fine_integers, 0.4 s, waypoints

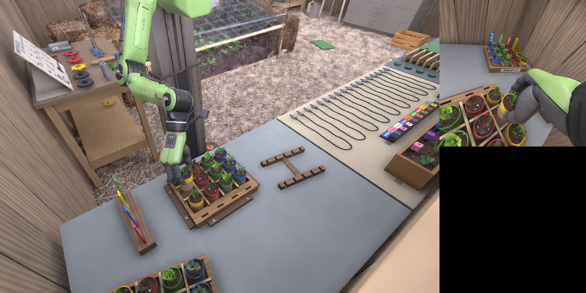R 501 -424 947, 16 8 -98, 42 -91 0, 40, tips 15 19 124, 23 74 126, 6 74 125, -10 42 57. Base. Camera 892 -649 1485, -52 50 -69, 71 71 -2
50092,-42365,94727,-30191,-6606,-2650,4013,1494,1880,12444,2341,7395,12575,631,7391,12504,-1020,4209,5687,0,0,0

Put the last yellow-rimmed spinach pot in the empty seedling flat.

49945,-42425,93552,-30099,-6865,-3069,2542,1524,2609,12356,2291,7005,12489,631,7096,12431,-1016,4171,5708,-2,0,1
